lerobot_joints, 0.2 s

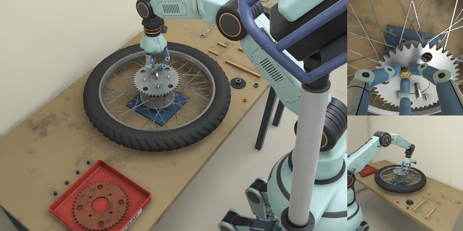R joints -1 38 64 3 71 -167, 586 24 146, -7 6 -100, -97 23 8, 19, tips 0 -18 146, 15 8 147, -15 9 147. Torso joints 194. Base. Camera -168 777 1083, 44 -49 -75, -76 -66 -1
{"j1.pos": -0.9, "j2.pos": 38.5, "j3.pos": 63.8, "j4.pos": 3.3, "j5.pos": 71.1, "j6.pos": -166.8, "grip.pos": 13, "thumb_x.pos": 0.0, "thumb_y.pos": -17.6, "thumb_z.pos": 146.3, "index_x.pos": 15.0, "index_y.pos": 8.4, "index_z.pos": 146.9, "middle_x.pos": -15.3, "middle_y.pos": 9.0, "middle_z.pos": 146.8, "t1.pos": 193.7, "forward.pos": 0.0, "left.pos": 0.0, "turn_left.pos": 0.0}

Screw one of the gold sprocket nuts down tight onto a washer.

{"j1.pos": -1.0, "j2.pos": 38.5, "j3.pos": 63.9, "j4.pos": 3.3, "j5.pos": 71.0, "j6.pos": -166.7, "grip.pos": 12, "thumb_x.pos": 0.0, "thumb_y.pos": -15.7, "thumb_z.pos": 146.8, "index_x.pos": 12.4, "index_y.pos": 6.9, "index_z.pos": 147.0, "middle_x.pos": -12.7, "middle_y.pos": 7.5, "middle_z.pos": 146.8, "t1.pos": 193.7, "forward.pos": 0.1, "left.pos": 0.1, "turn_left.pos": 0.0}
